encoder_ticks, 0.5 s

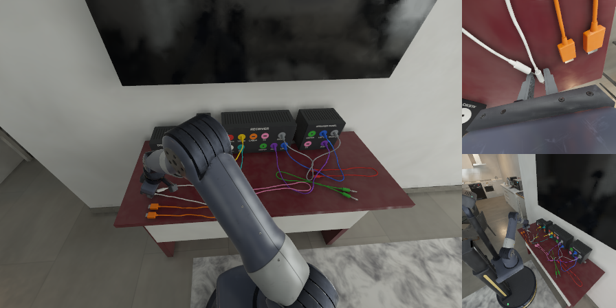R joints -42 53 74 20 36 -48, 474 429 15, 10 36 -93, -97 26 0, 22. Torso joints 403. Base. Head -6 46. Camera 21 147 676, 69 -7 -72, -10 -100 0
1575,2649,2888,2279,2462,1499,22,403,0,0,2048,1983,2568

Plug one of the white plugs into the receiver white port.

1576,2648,2889,2279,2463,1499,0,403,0,0,2048,1983,2568
